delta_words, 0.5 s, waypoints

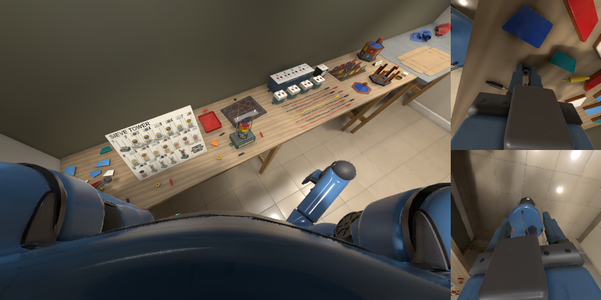R 429 741 200, 0 100 0, 73 0 -68, 69. L -600 824 145, -1 100 0, -78 0 62, 17. Base. Camera 840, 0 87 48, 100 0 0

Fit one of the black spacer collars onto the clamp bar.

R right 0 L right 60 up 52 away 28 cw 10 close 17 B500500500
